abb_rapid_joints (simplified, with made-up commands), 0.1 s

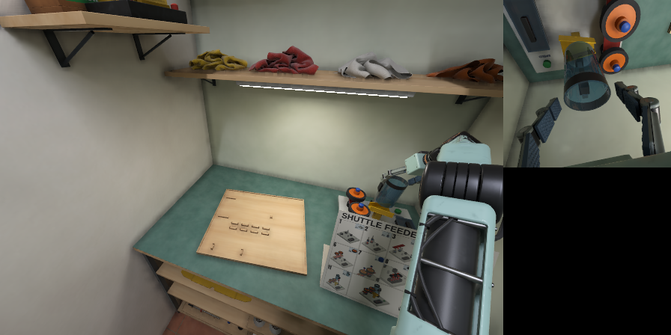R joints 12 55 -23 50 44 55 130, 789 -210 274, 52 11 -85, -18 98 2, 99. Torso joints 401. Base. Camera 4 165 756, 78 28 -56, 33 -94 0
MoveAbsJ [12.0,55.3,-22.6,50.0,44.4,55.1,129.5], v10, fine, tool0;
g_MoveTo 99.0;
Set_torso [401.0];
Set_base [0.0,0.0,0.0];

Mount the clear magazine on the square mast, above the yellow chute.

MoveAbsJ [12.1,54.8,-23.1,48.0,43.8,57.2,131.0], v100, fine, tool0;
Set_base [0.0,0.1,0.0];
